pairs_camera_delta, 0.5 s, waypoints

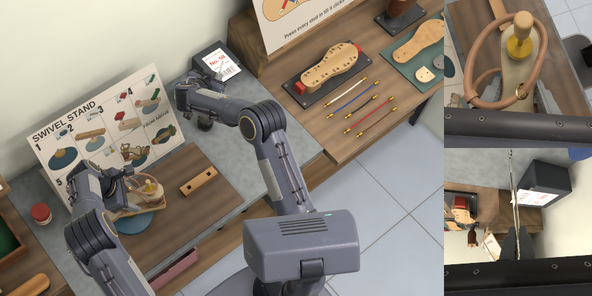R -14 -215 1942, 36 -34 87, -88 -42 20, 4. L -248 144 1805, 45 32 83, 23 86 -45, 50. Base. Camera 2590, 4 -48 -88

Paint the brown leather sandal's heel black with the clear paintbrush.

R: position x=-60 y=+72 z=-24 rotation rx=-26.3 ry=-0.1 rz=+14.6 grip=-4 | L: position x=+0 y=+1 z=+1 rotation rx=-0.2 ry=+0.1 rz=-0.1 grip=-17 | base forward=+0 left=+0 turn_left=+0.0
